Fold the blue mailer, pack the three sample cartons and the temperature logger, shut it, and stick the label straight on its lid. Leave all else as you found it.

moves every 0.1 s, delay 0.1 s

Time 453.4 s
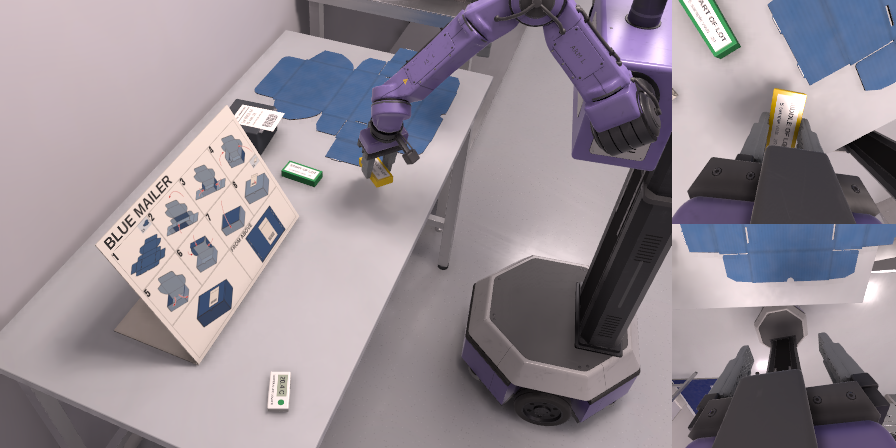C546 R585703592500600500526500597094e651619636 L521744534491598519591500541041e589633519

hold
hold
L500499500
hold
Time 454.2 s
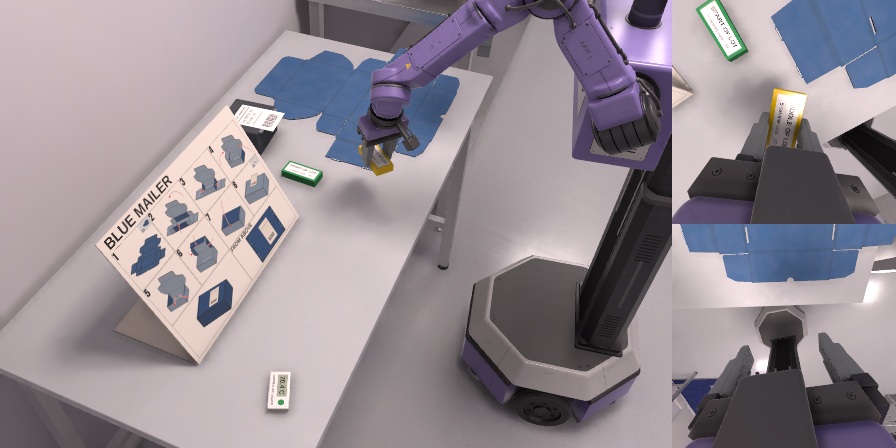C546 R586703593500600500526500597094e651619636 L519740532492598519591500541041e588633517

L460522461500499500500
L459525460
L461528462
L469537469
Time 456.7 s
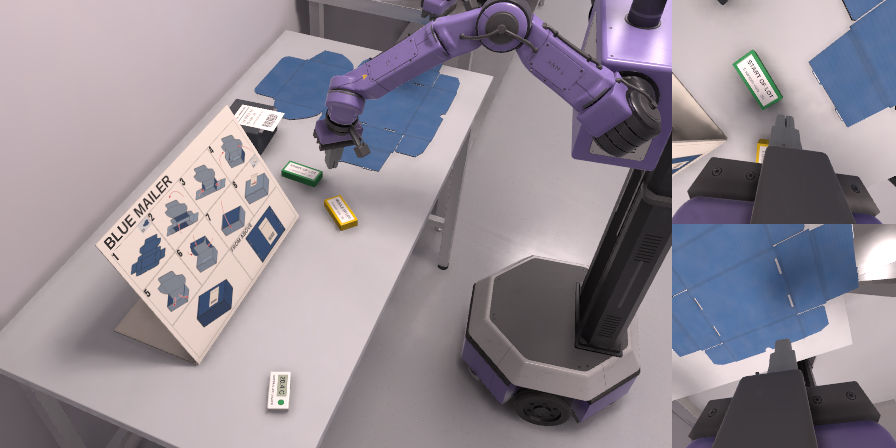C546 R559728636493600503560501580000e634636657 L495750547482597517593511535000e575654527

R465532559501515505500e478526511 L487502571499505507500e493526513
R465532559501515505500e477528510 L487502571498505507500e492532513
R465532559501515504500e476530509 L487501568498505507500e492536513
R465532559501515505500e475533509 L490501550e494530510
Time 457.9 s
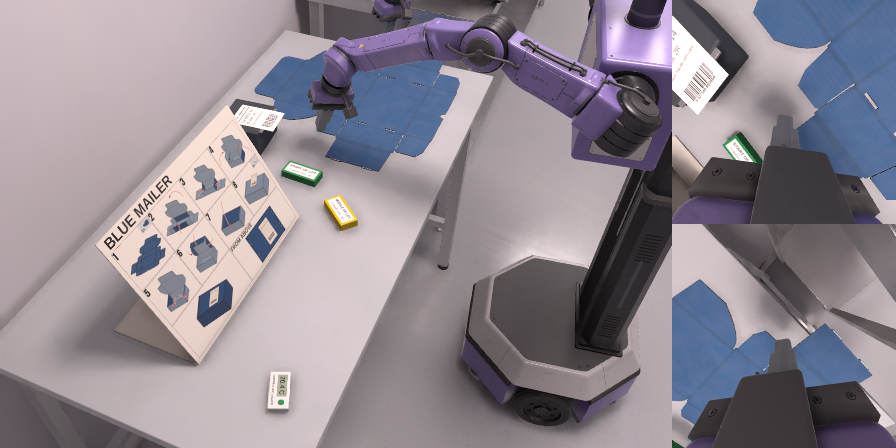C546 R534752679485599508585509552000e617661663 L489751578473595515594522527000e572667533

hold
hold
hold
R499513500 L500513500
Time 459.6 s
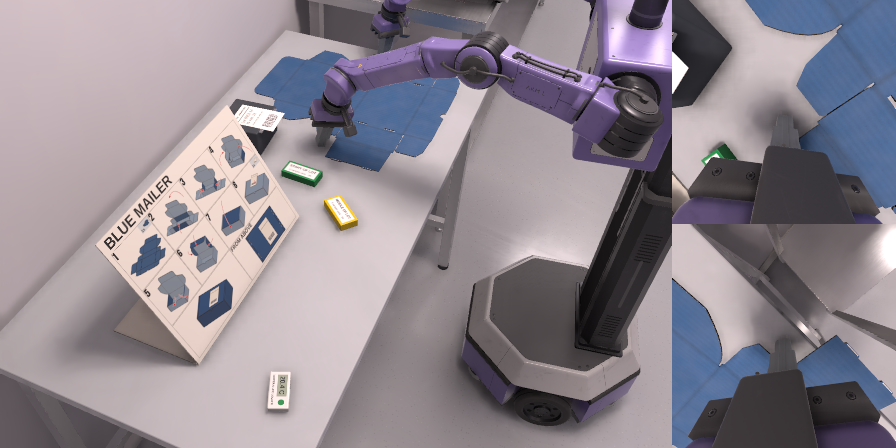C546 R533764680484598509585509551000e612668662 L488764578473595516593523527000e570677533

R501503499 L501503500
R502501497 L502501499
R505501491 L507500496e500487496
R509501483 L513500493e501478494
R518501477e509484502 L522500488
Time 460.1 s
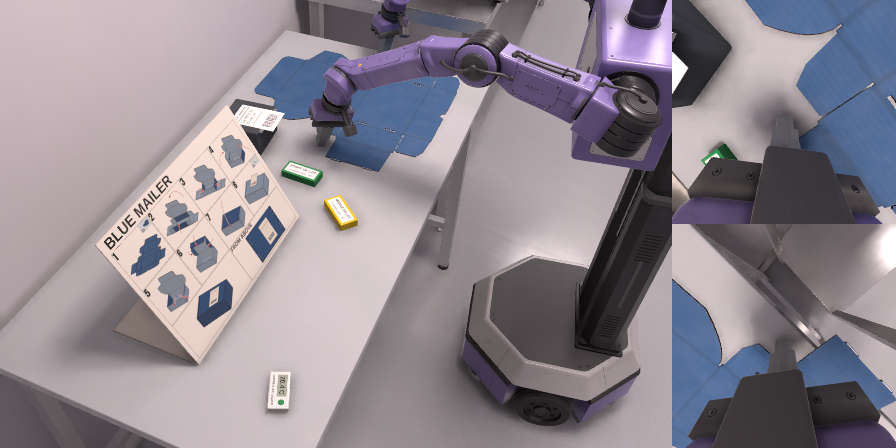C546 R533764679485598509585509551000e613666662 L489764578473595515594522527000e570674532

R525501474e512479502 L529500484
R529501475 L531500480
R530501475 L531500477
R529501473 L529500474
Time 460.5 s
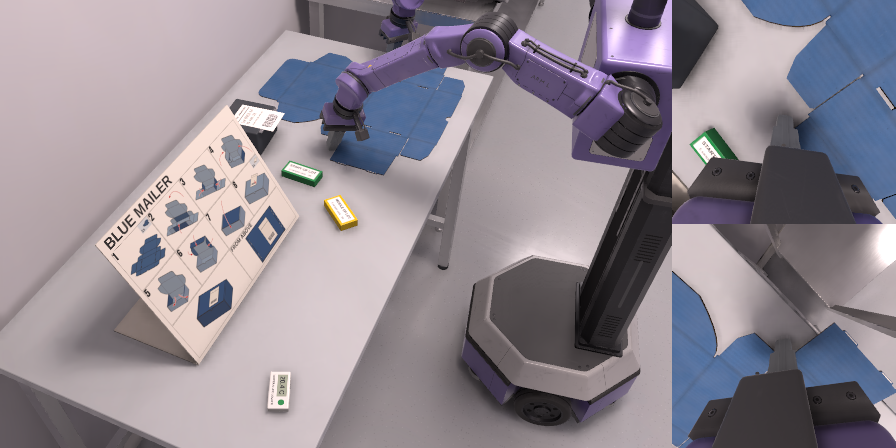C546 R541764671484598509585509551000e616659662 L498764573473595515594522527000e573663531

R526501471 L526500472
R523501469 L523500470
R520501468 L520500468
R518501466 L517500467
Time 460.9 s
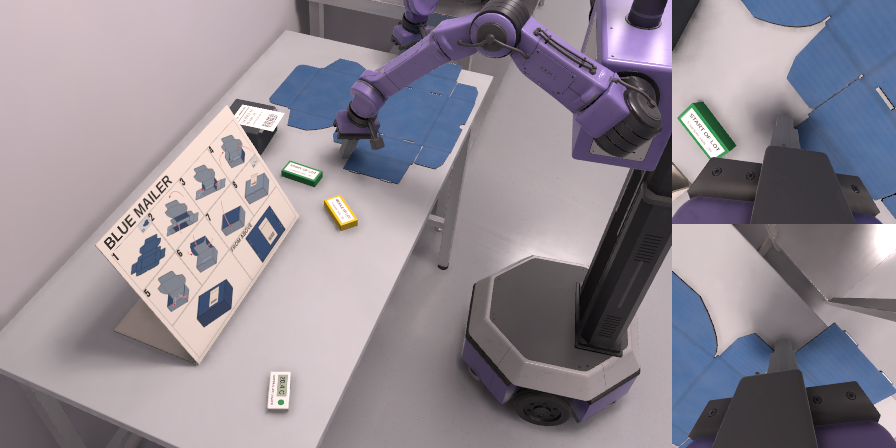C546 R548764663484598509585509551000e618653659 L505763564473595515594522527000e575655527

R516501465e498485485 L515500465
R513501462e496487483 L512500463
R510501460 L509500461
R506501458 L507500460
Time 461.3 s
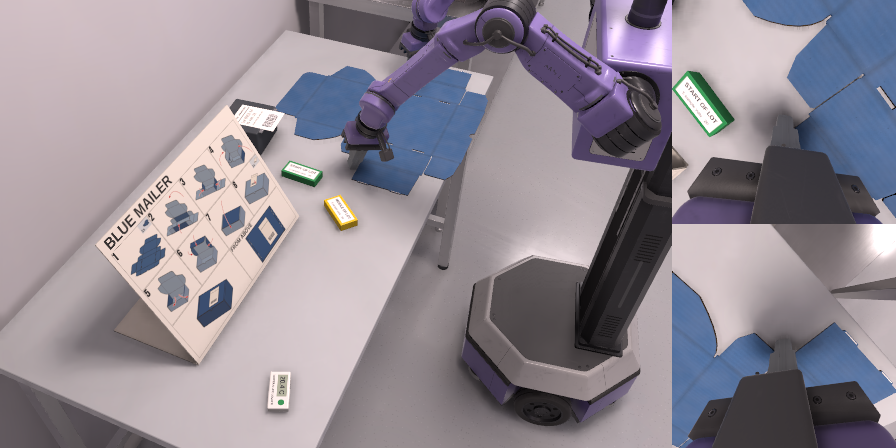C546 R552764652485598509585508551000e617648653 L509763553473595516594522527000e575649520

R504501459 L504500460
R502501468 L502501469
R500500481 L500499482
R495493497 L493493495
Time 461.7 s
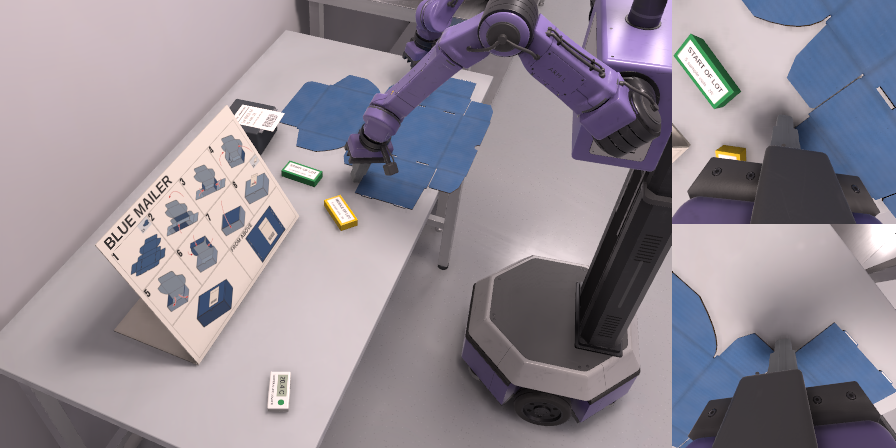C546 R553764642485598509585508551000e614645647 L510763543473595516594522527000e574647513

R489483509499500500540 L488482503
R488467510499500500540e516492514 L489464504
R490452505500500500540e522485511 L497449500500500500532
R491442500500499500538 L510443490
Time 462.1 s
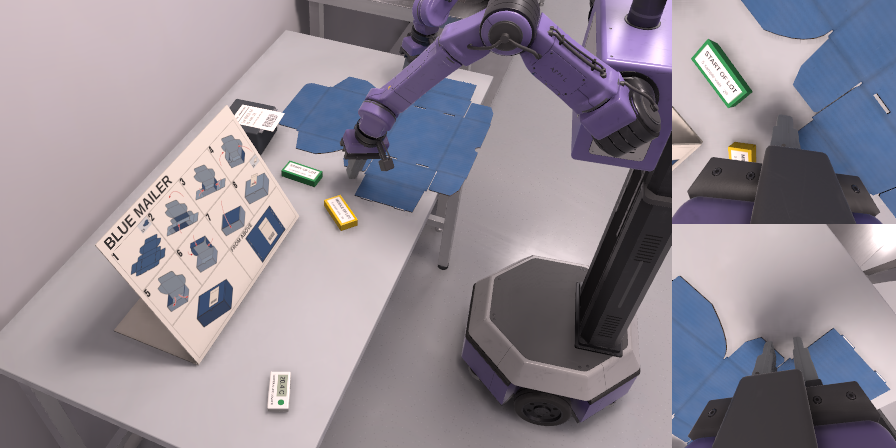C546 R550757644485599508585509551040e617644649 L507756544473595515594522527009e576643512

R490437500 L523446481
R485437503 L535453472
R482441506500500500500 L542459466
R484456505 L547463462
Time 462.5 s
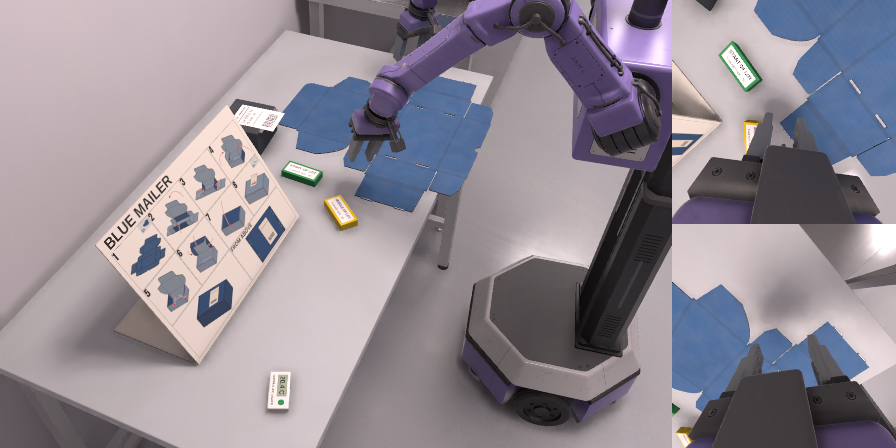C546 R546738644485598508585509552065e624638650 L515740537473595516594522527032e587631506

L547466462
L537476471
L523486482
hold
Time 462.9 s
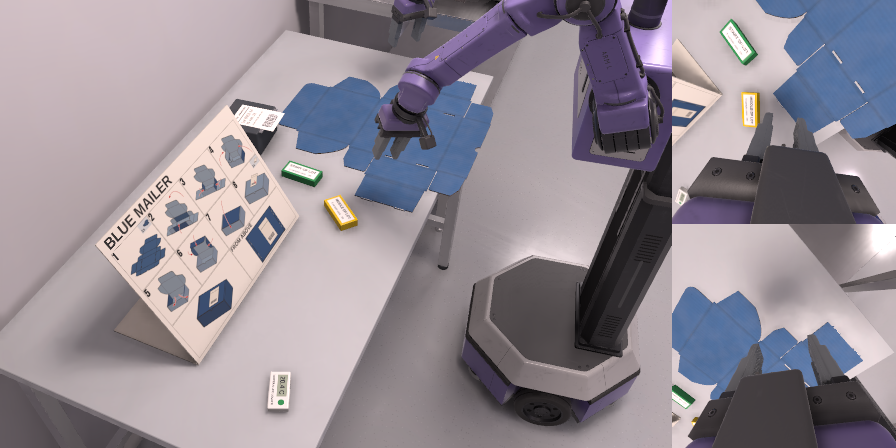C546 R544732645485598508585509552065e625637650 L527731527473595516594523527032e599622497

R499500501
hold
hold
hold
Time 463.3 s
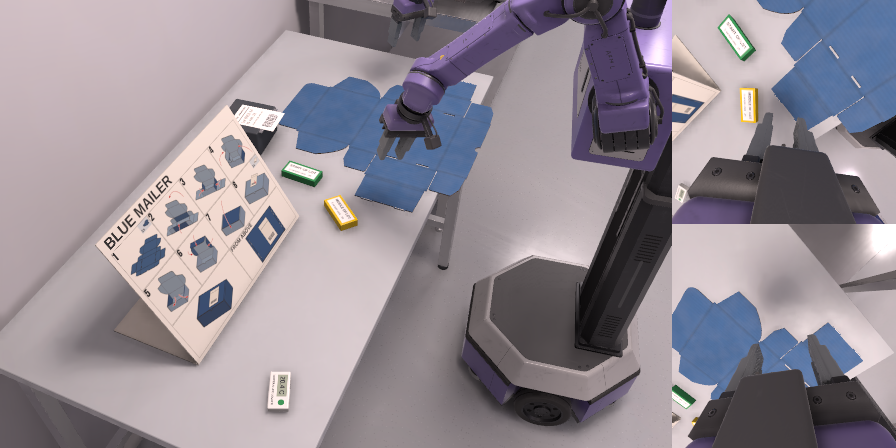C546 R544732645485599508585509552065e625637650 L527731527473595516594522527032e600622497

hold
L501502500500500499500
L506507498501499496500e496501501
Re501502504 L516517495503497490500e491504498
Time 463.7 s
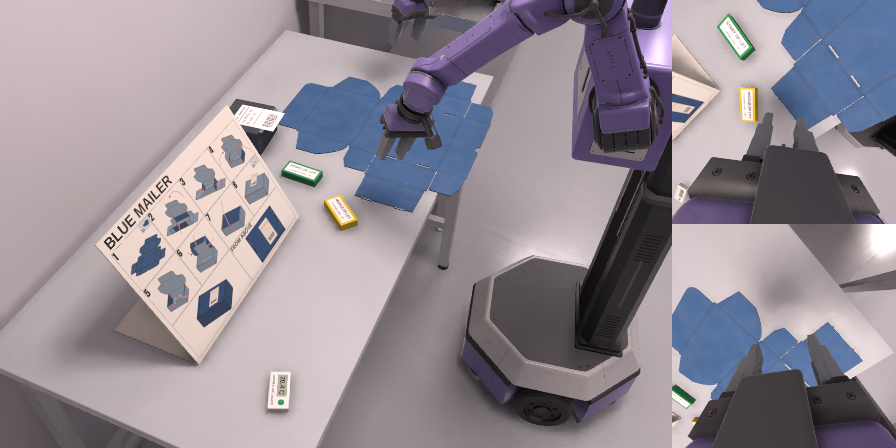C546 R544732645485598508585509552065e625637650 L528731527474595516594522527032e600622497

L530529492505494481500e483508493
L546540491509491472500e475514486
L562547491513489463500e467521479
L576549494518487456500e462527474
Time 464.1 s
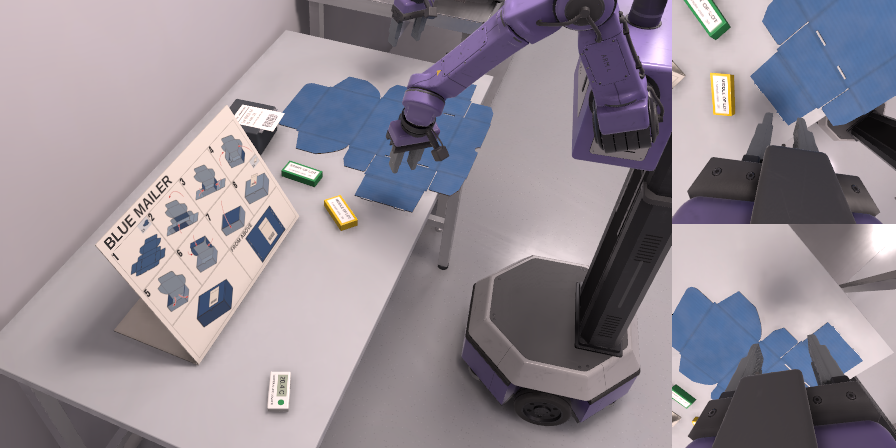C546 R544732645485598508585509552065e625637651 L539742524496598521594497535032e594625494

L587544500524484450500e457535469
L591534507530481447500e456542465
L588521514536477446500e456550462
L576508517541472449500e459556459
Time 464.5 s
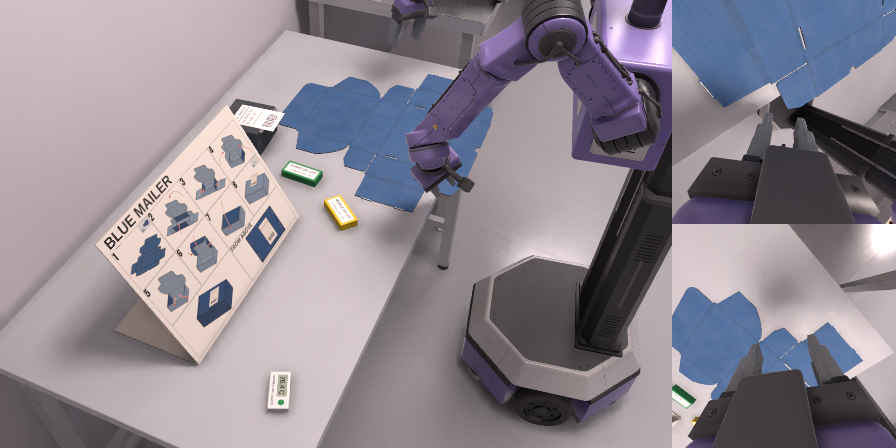C546 R544732645485598508585509552065e625637651 L565754525537579549570442541032e581636484

L559497516544467454500e465561457
L538491509544461461500e472563456
L520491499541456469500e479564456
L505495488535452476500e487562457
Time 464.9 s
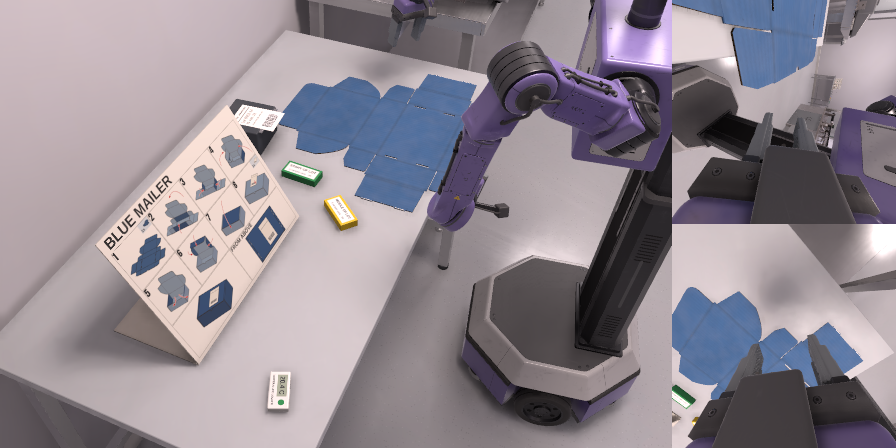C546 R544732645485598508585509552065e625638651 L581753529537530588522405523032e571653472

L496501476528451484500e494558459
L491507467520452490500e500553463
L492511462513456495500e504545467
L494513462507462497500e506538473
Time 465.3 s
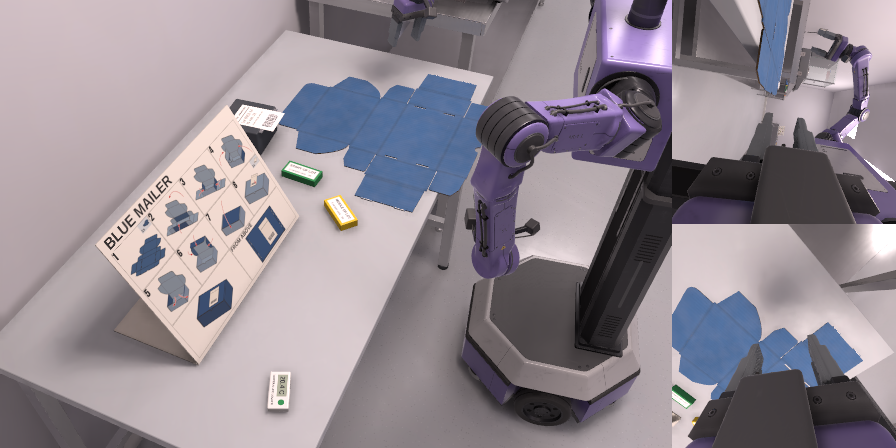C546 R544732645485598508585509552065e625637651 L579753521492502600501400502032e570669461

L497513466503470499500e507530478
L499510474501479500500e506521484
L500507483500487500500e504512490
hold
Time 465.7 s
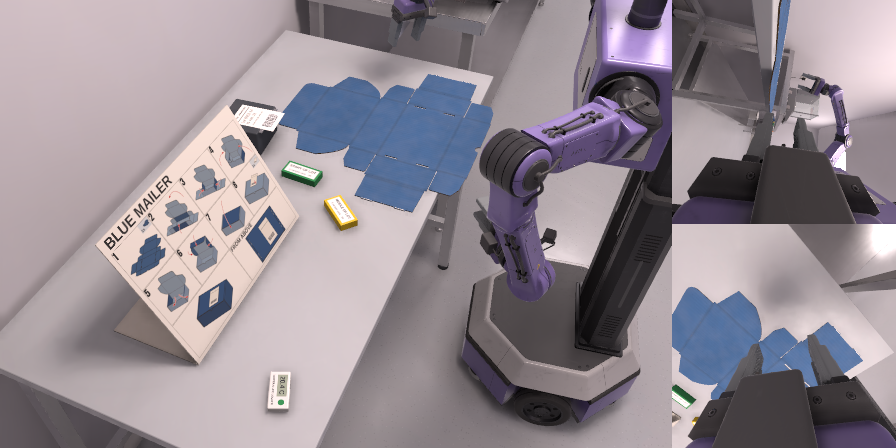C546 R544732645485598508585509552065e625637651 L578757512466500594500400500032e572677455

hold
hold
hold
R498498500489511504500 L492514511
R497496499477522507500 L484525523
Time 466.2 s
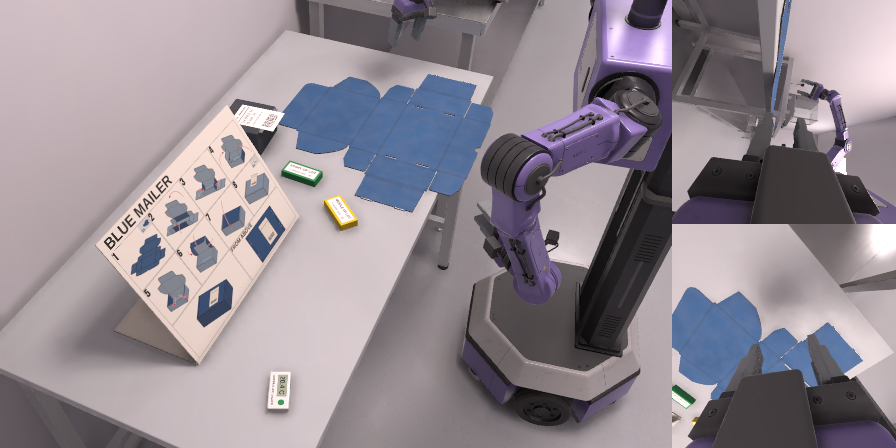C546 R544732645485598508585509552065e625638651 L578757511464500593500400500032e572678454

R495494499467531509500 L479527537e489527513
R495493500462535508500 L478519545e486519520
R494491500459535506500 L479509548
R495490500457535503500 L482504546
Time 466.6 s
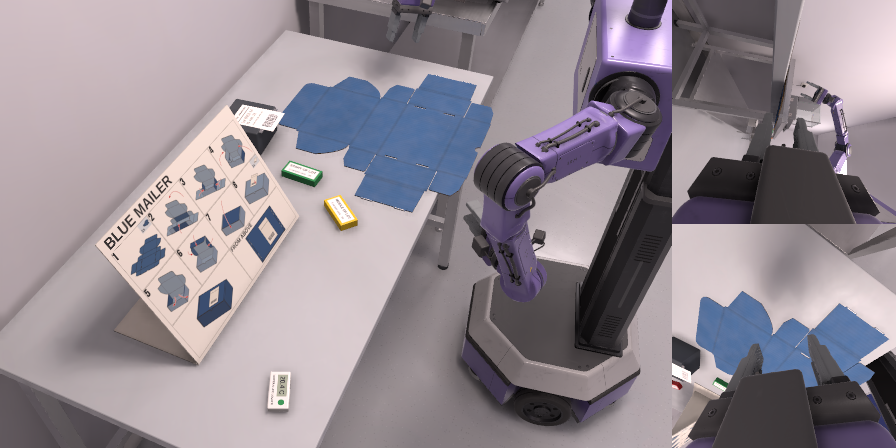C546 R543730645475596484594527519065e633642662 L572764522464499593500400499032e568685459

R495489499456533499500 L484501543
R495488500455532496500e521539536 L486500537499500500484
R495488500454529492500 L490499527
R495487501453527490500 L494499516499500500472
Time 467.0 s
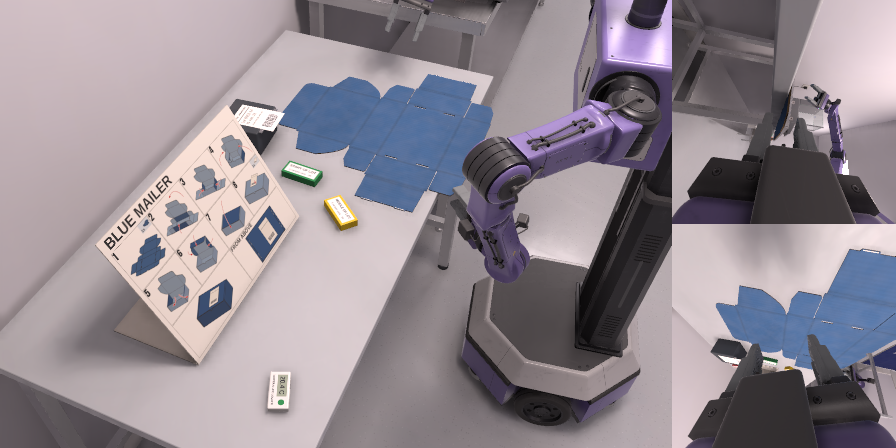C546 R541728644466584457594527478065e638650671 L568765533464499593500400499028e566686463

R496487502452524487500
R497486502452522484500
R497486502451519482500
R497485503451516480500
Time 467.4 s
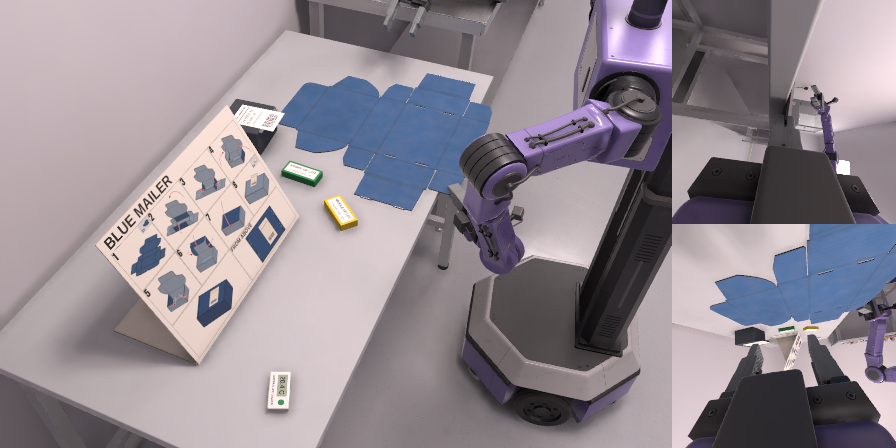C546 R540723645459557429583491445065e641664679 L567764537464500593501400500002e565686465

R497485503451512478500
R497485504451509477500 L500501500500500500500
R498485504451505476500 L500503499503500505500
R498486505453501476500 L499504500505500512500
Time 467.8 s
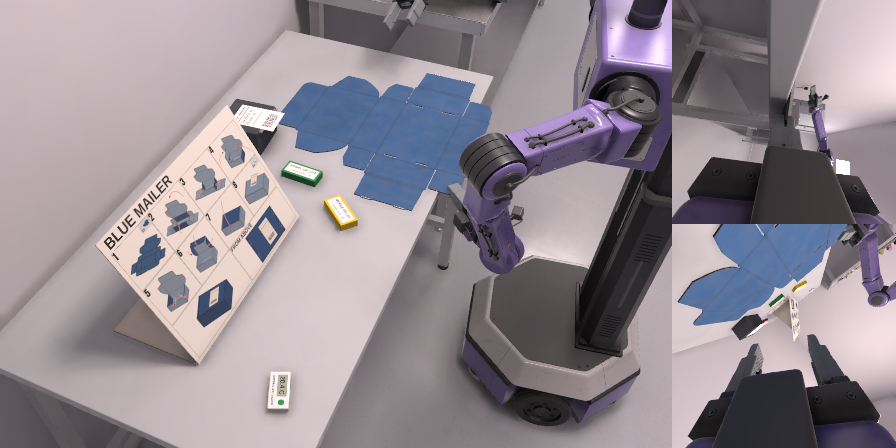C546 R539719646457526413568446451065e638673681 L567764537464500593501400500002e565687465

R499489504465499482500 L499507500509500521500e503536498
L498509500512500527500e504544501
L498509500513500530500
L498508500512500530500
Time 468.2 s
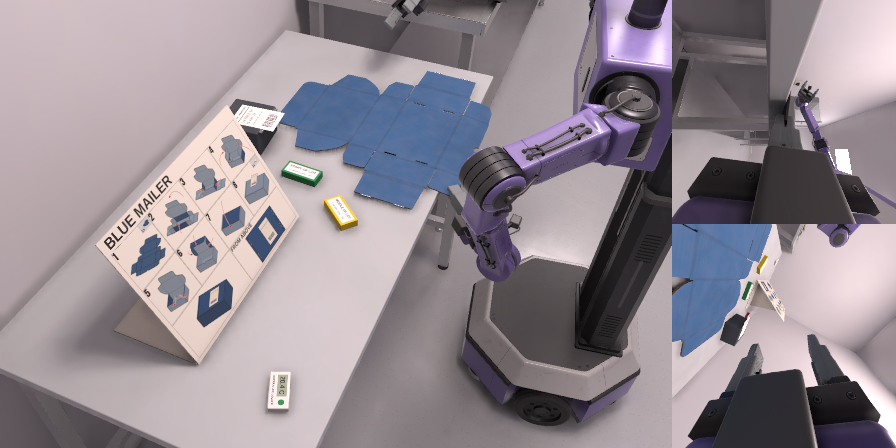C546 R539715647460501409556421474065e635678680 L566766537466483592521403490002e567698464

L497507501511500528500
R499500500499500500500 L497506501510500526500
L497505501510500524500
R498500497 L497504501509499522500
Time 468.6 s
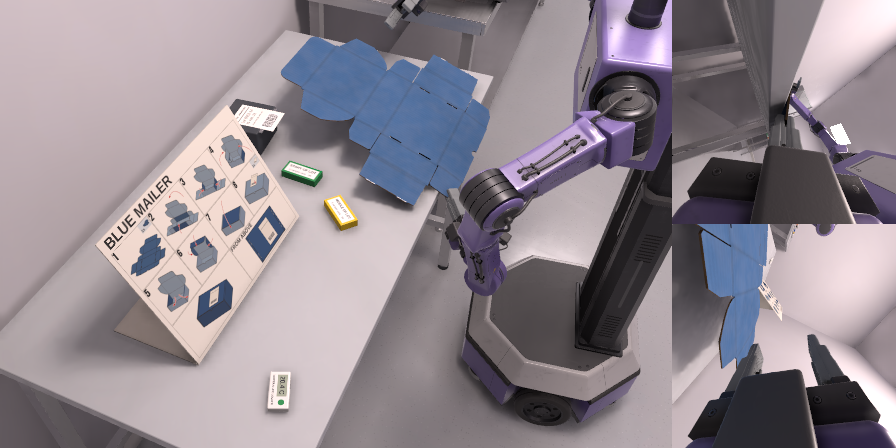C546 R539715647460500408555420476065e634679680 L566767537474462589548415478002e569710466

R491500481 L498503500507499516500
R484500463 L499502500504499510500
R478500449
R476500444
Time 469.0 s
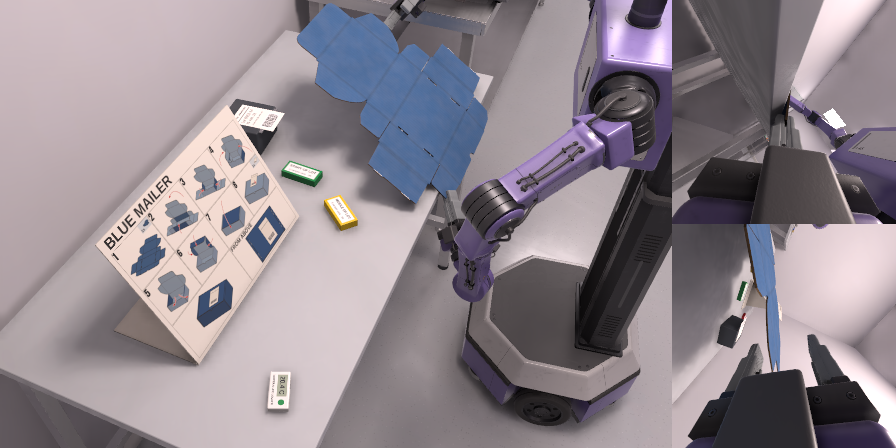C546 R536715641460499408555420476065e631678679 L565768538481452586562426473002e570714467

R478501447
R481501455
R487501468
hold
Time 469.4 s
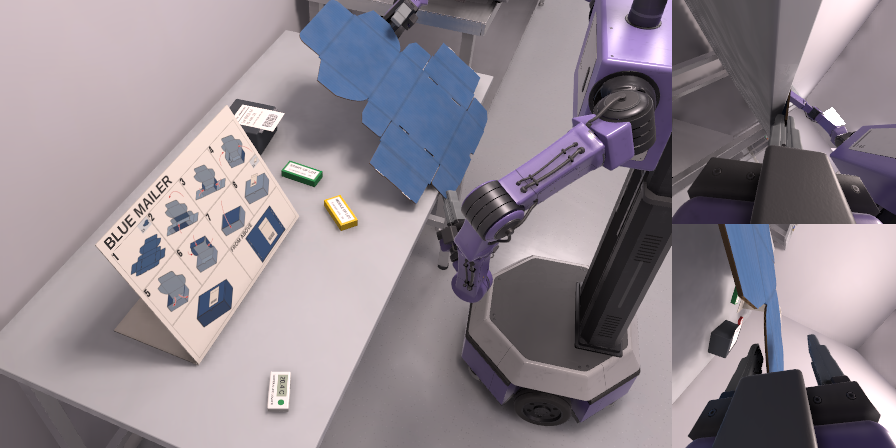C546 R530715626460500408556420476065e625677675 L565768538481452586562427473002e570715467

hold
R499500498
hold
hold
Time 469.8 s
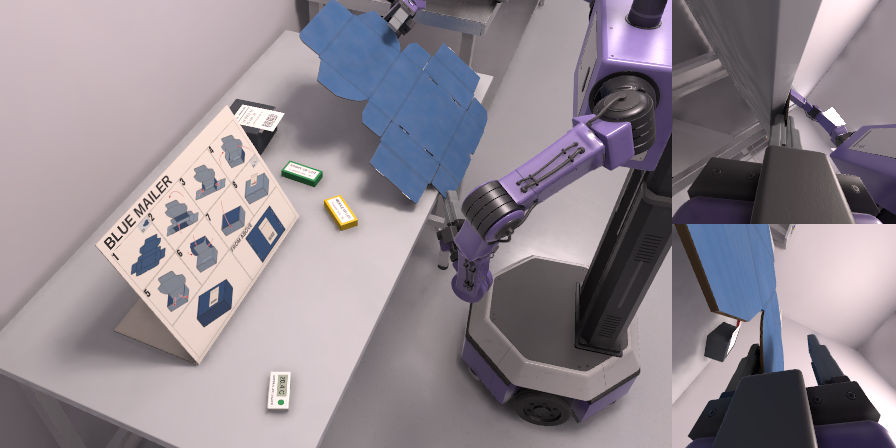C546 R528716623460500408555420476065e625677675 L565768538481452586562427473002e570715467

R500500500500500500460
R500500500500500500460
R500500500500500500460
R500500500500500500473
hold
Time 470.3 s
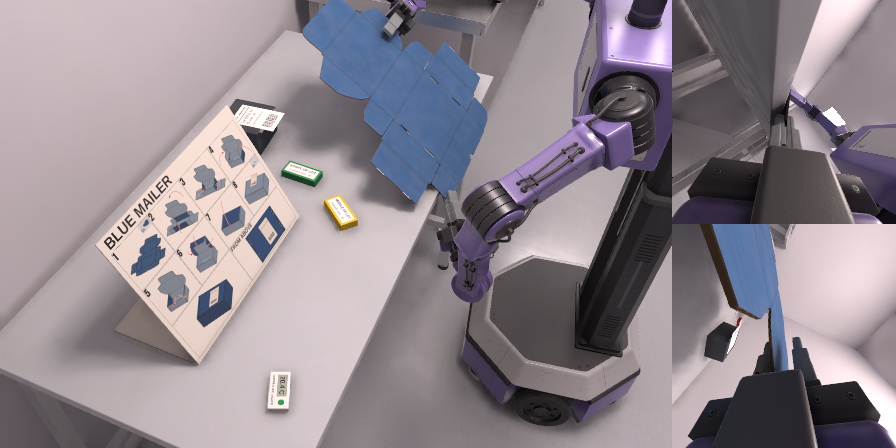C546 R528716623460500408555420476007e625677675 L565768537481452586562427473002e570715467

hold
hold
hold
R498503501501500501500 L501498500498500495500
R495508502502500503500 L502496499493500485500e493480497
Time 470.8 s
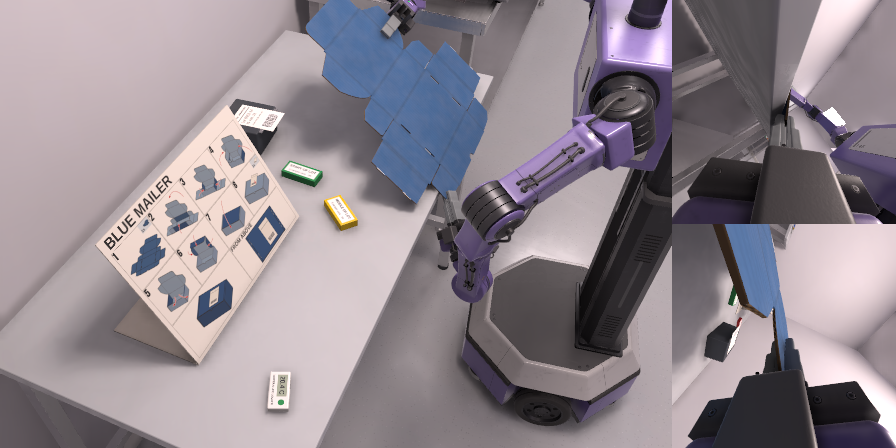C546 R528716623460500408555420476007e625677675 L565768537481452586562426473002e570714467

R493513503503500505500 L504493498489500475500
R492517504503500507500 L505490498487500469500
R492519503504500508500 L505489498486500466500
R493520502504500508500 L504487499485500464500e492443493
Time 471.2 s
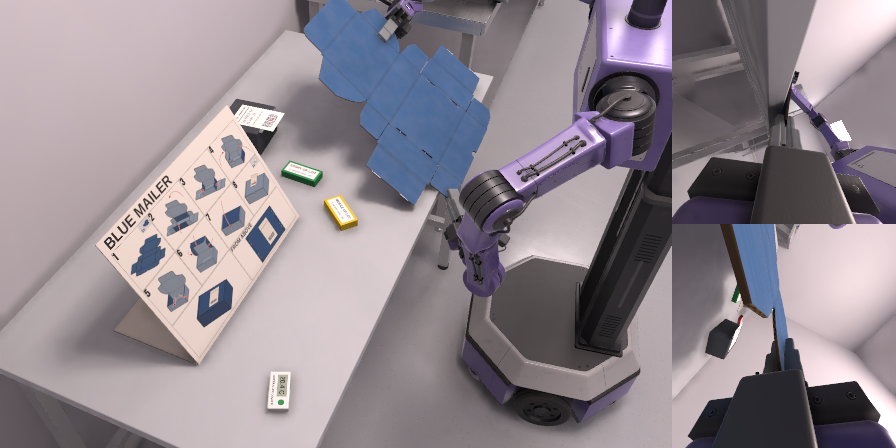C546 R526720624460500408560424474007e622680673 L566766537470471591539409483002e568703464

R494521502504500508500 L502486500484499462500e492437499
R496521501504500508500 L500485500483499460500e495432505
R498522500503500508500 L498485501483499459500e498425510
R500522499503500508500 L497485503483499459500e501421519
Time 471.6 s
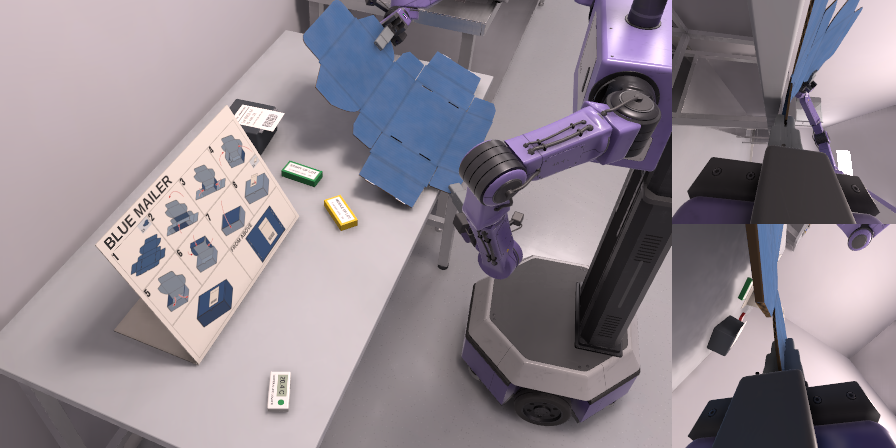C546 R524726625460501408565430471007e619684672 L567762536465501594501400501002e565683465

R501521498503500509500 L495485504483498459500e506419527
R503520496503500509500 L493485504483498459500e512418535
R504520496503500509500 L490486505483498459500
R505519495503500508500 L489486506483499459500
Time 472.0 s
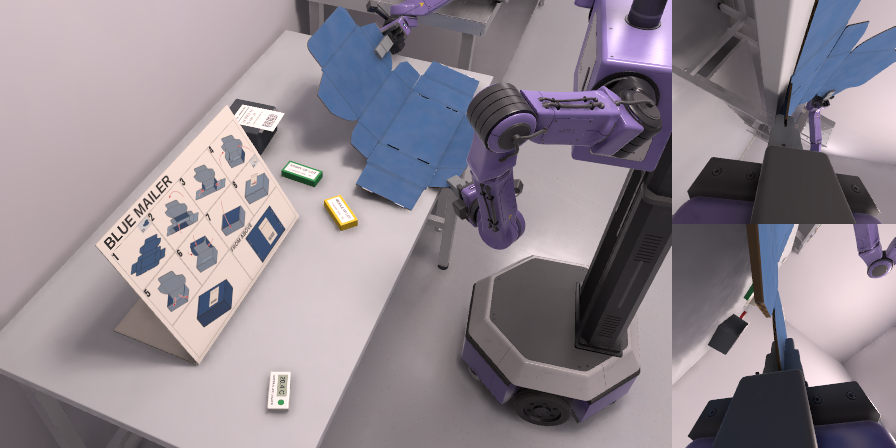C546 R525732625460500408571438468007e618688671 L565758537471532590459411519002e568659474

R512512492505500513500 L489489505485499465500
R524498487509500523500 L492493504489499476500
R536487482513500533500 L494496503494499486500
R545481478516500540500 L496499502497499493500
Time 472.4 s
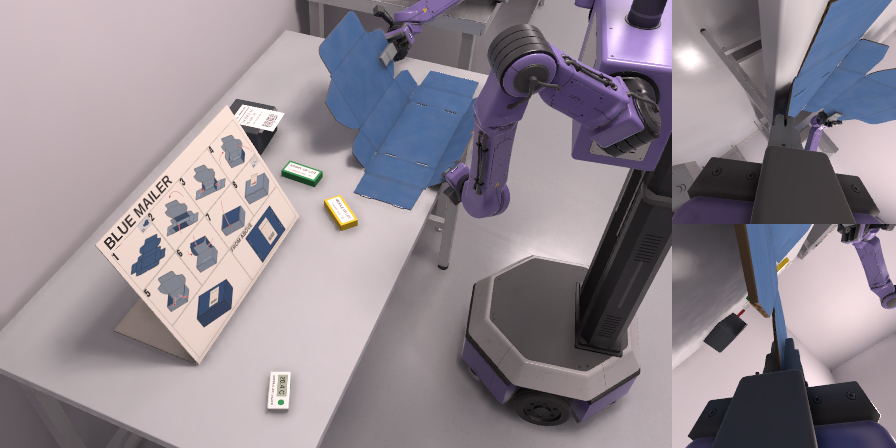C546 R530734623459501409582455464007e622687674 L563755538484550585435429529002e574644483

R551484475518500543500 L497500502498499496500
R553490473518499544500
R554497473519499544500e547502521 L498500502499500497500
R554504473519498543500 L498500502499500497500
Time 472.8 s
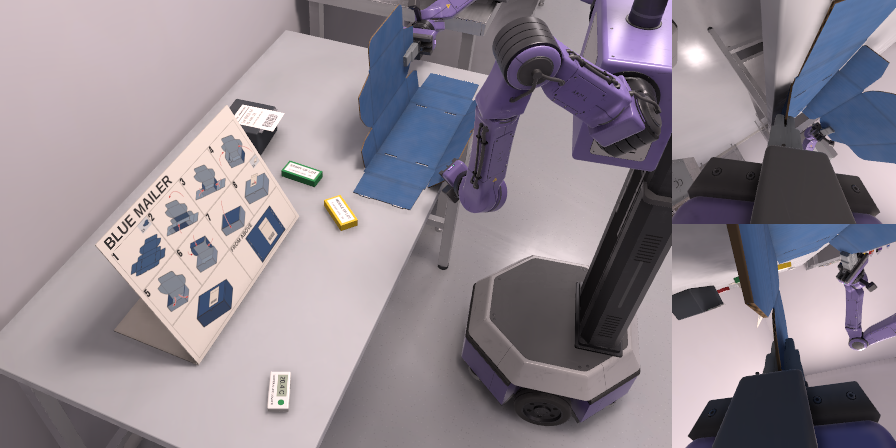C546 R543730617459500409591496459007e632684680 L563755538484552584433432529002e575643483

R553511474519499543500 L498500503499500497500
R552519475519498543500 L498501503499500497500
R549526477519499544500 L498501503499500497500
R545533479518498544500 L498501503499500497500
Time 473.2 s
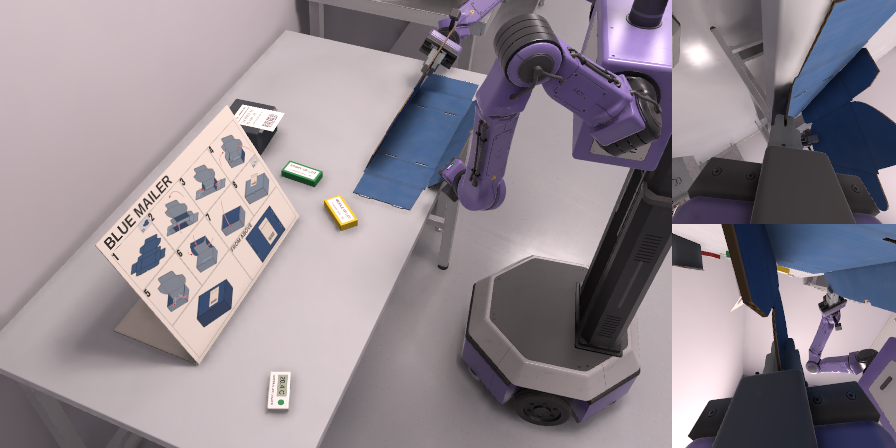C546 R560734609459501409579549464007e648687685 L563754538485553584431434530002e575642484

R528524487512498529500 L498500503499500496500
R502502498500498502500 L497500502498500495500
R476482510488498476500 L497499502498501494500e504494512
R457471518481499459500 L496499502497501494500
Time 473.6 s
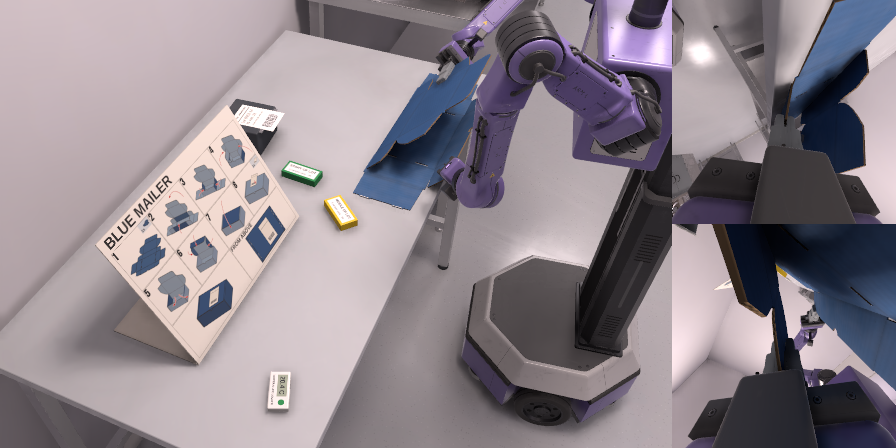C546 R565738607459501409571563469007e650689685 L562754539487555583429437531002e576641486

R445473523478499452500 L497499502497501493500
R439479526477500449500 L497499502497501493500
R440488525478501451500 L496498503496500488500
R448496522482501458500 L493497504493500481500
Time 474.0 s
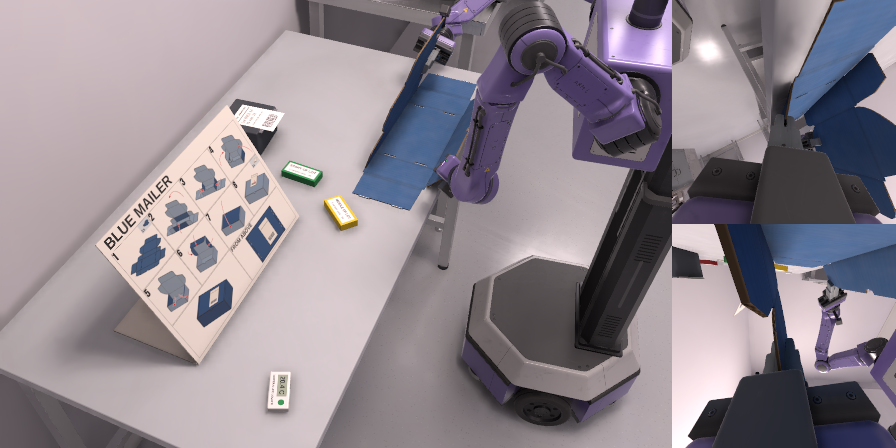C546 R549730614461500408591513461007e638685682 L561754539491558581425442533002e577639489

R456502518485501465500 L489495506489500474500
R462506515488501470500 L487495507487500469500e508492540
R465510514489501471500 L485496508485500467500e503498543
R467513513489500472500 L485498508485500466500e498506541
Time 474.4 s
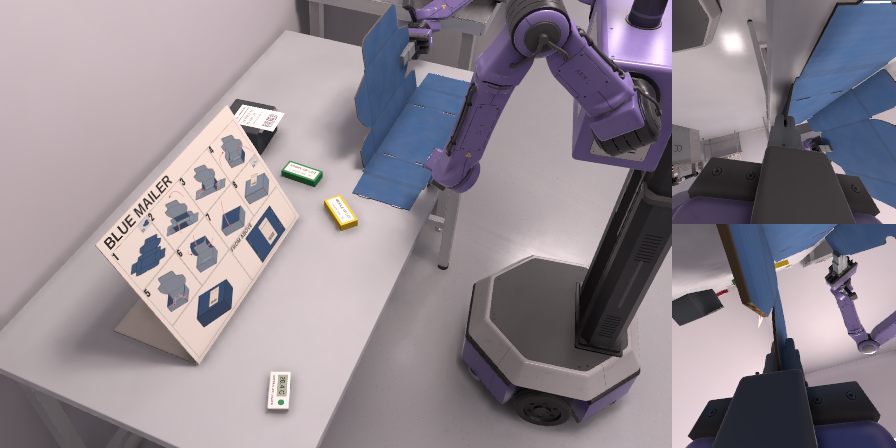C546 R536731619460499408589476461007e628685677 L558751540508567574413469538003e580635499

R473513510491500476500 L484500508485500466500e491514536
R482510506 L485503508484500465500e486522531
L484505508484500464500e480530525
L485507508483500463500e475537519
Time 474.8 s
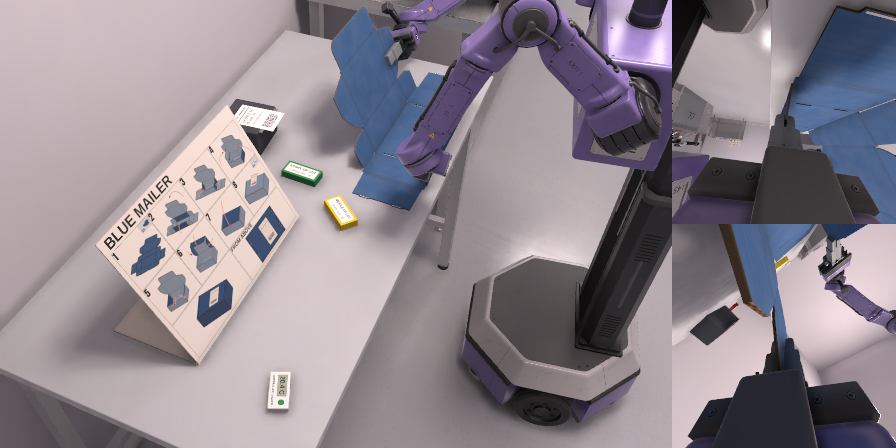C546 R530733622460499408582456464007e622688674 L553750542533570564409506540002e578640508

L485509508483500463500e472544514
L487511508483500463500e470550508
L488514508483500463500e469557503
L489515507483500463500e469564498
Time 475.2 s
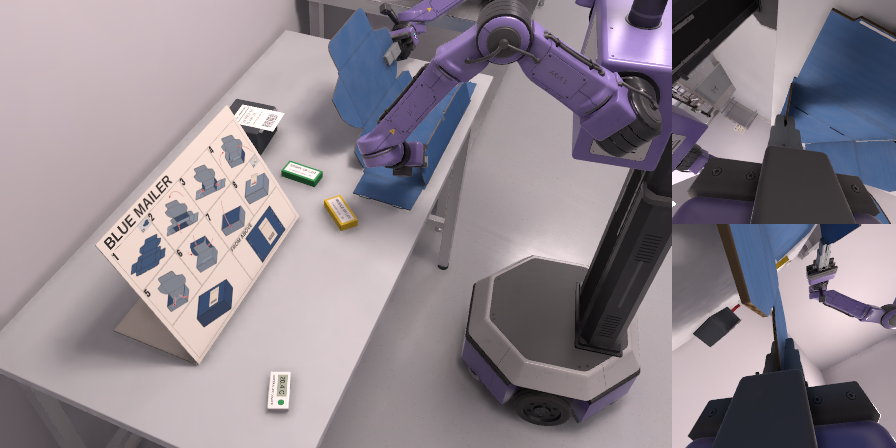C546 R529734622460500409582455464007e622688673 L549752545559562552419546536002e569653511

L493511503489500477500
L501504499499499501500
L510498495510500524500
L517494492516500539500e532439503
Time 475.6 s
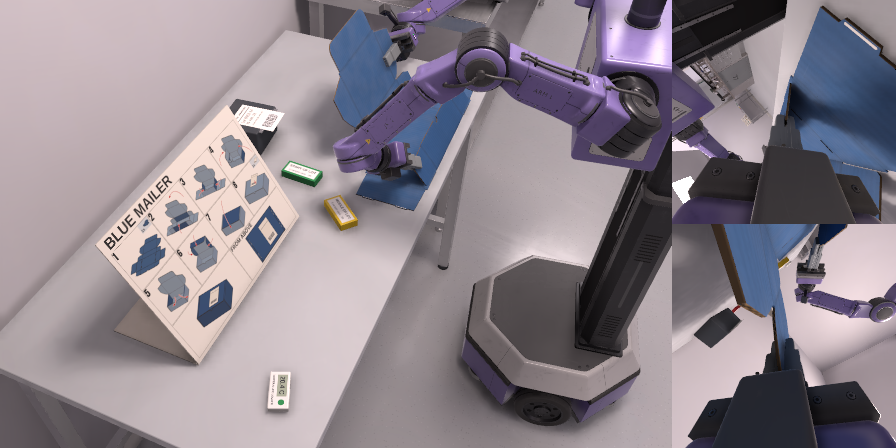C546 R529734622460500408582455464007e621688673 L547753546565558549425557533002e566659510

L521495490519500545500e537437497
L522497489519500548500e536444488
L519500490516500541500e528458482
L514502492510500528500
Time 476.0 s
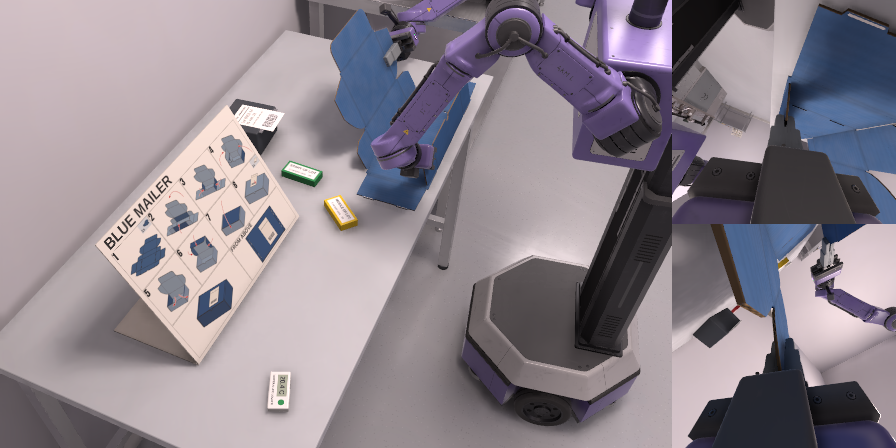C546 R530734622460500408582455464007e621688673 L553751543535569563409510540002e577641508

hold
hold
hold
R498501500500500500500
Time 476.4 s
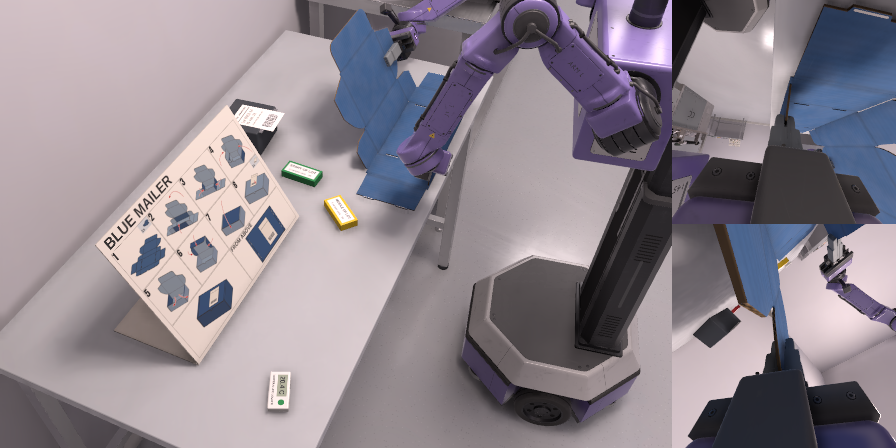C546 R530734622460500408582455464007e622688673 L555750542527570566409497540002e579638505

hold
hold
L493504502499516502500
R499501500 L489503506498532503500e489518521
L485503510498547503500e485527531
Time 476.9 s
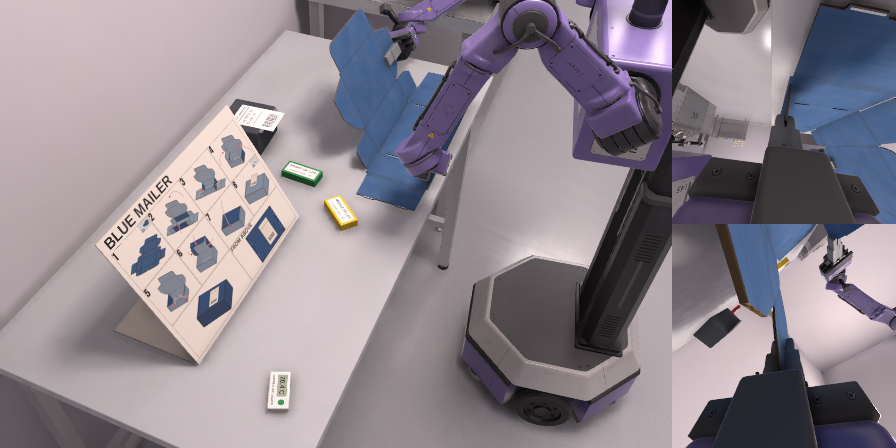C546 R530734622460500408582455464007e621688673 L554750543533570563414496550002e578639507

L484503514497553503500e485532536
L487503516497555503500e487535537
L489503518497555503500e490536538
L493503519497556503500e494536539
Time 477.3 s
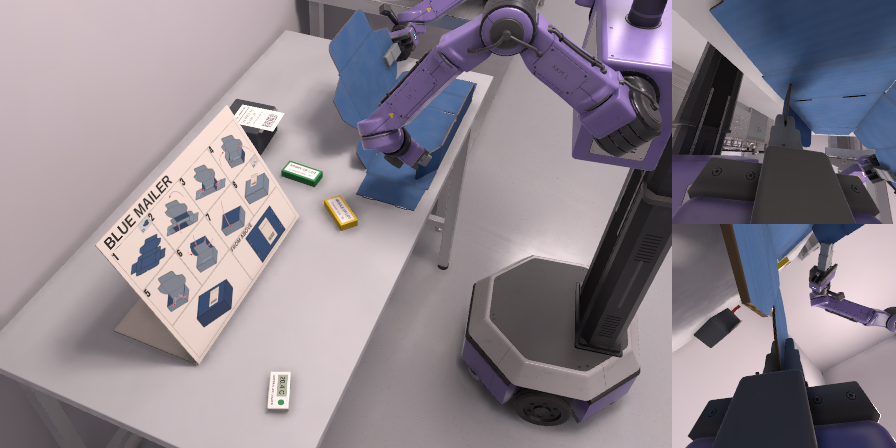C546 R530734622460500408582454464007e621688673 L550750546557572539447496585002e574647514

L496503521497556503500e495535536
L499503521498557502500e498532531
L502504521498556502500e497530523
L506504520498556502500e497527518
